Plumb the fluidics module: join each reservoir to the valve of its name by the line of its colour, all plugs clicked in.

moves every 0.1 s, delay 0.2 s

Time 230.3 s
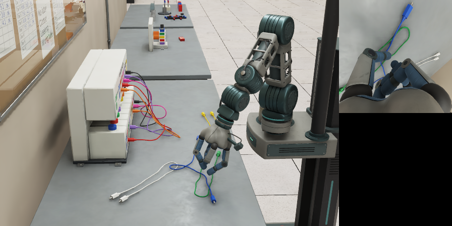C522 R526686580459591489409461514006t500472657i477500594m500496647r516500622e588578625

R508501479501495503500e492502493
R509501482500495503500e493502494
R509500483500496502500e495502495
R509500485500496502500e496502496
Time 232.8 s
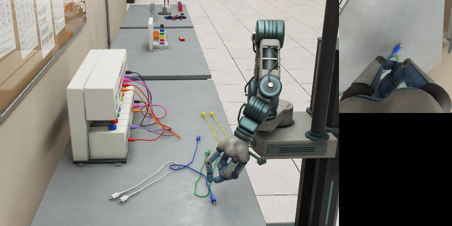C522 R536686560454587483412453499001t500505648i477500594m500525657r516500622e583580619

R500504493501500495500
R499508488501501491500
R499511485501501488500
R499512487501501490500
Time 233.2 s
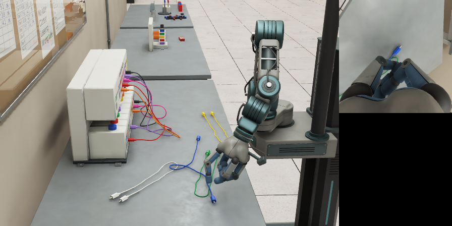C522 R537688558458589484410457498004t500505648i477500594m500528657r516500622e580581617

R499513492500500493500
R500514496
R500513499
R500509500
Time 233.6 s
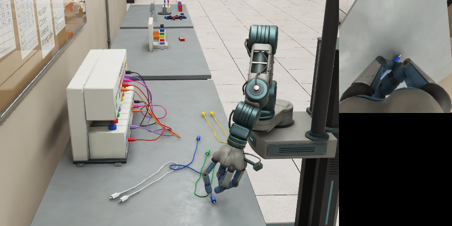C522 R536694554470594485405469499004t500505648i477500594m500528657r516500622e575585612

R500506500
hold
R501500500
R505500501500499500500
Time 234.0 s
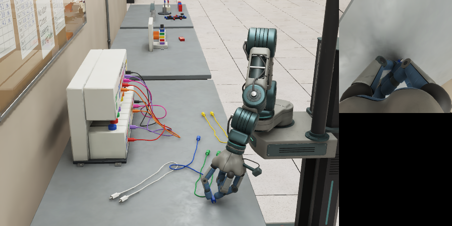C522 R536697553470594485405469499004t500505648i477500594m500528657r516500622e575586611

R510500502501498500500
R513500502
R515500501
R513500501
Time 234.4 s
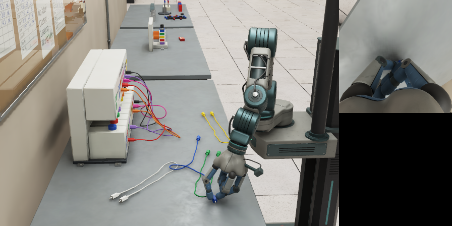C522 R539697554470594485405469497005t500505648i477500594m500528657r516500622e577585611

R511499502
R507495501
R503491501500499501500
R499489505499496503500
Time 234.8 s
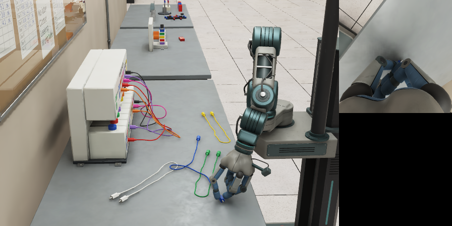C522 R544697554470594485405469497005t500505648i477500594m500529657r516500622e579584612

R497489509498493506500
R495489513498490509500
R495490515498489511500
R496492513498491509500
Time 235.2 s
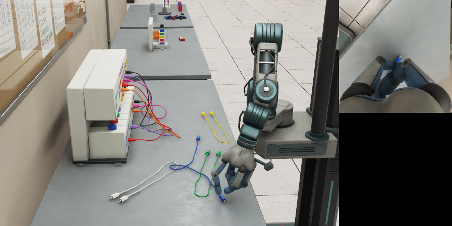C522 R544692557465592481408463491005t500505648i477500594m500529657r516500622e581581618

R497495509499494505500
R499498505500497502500
R499498503
hold
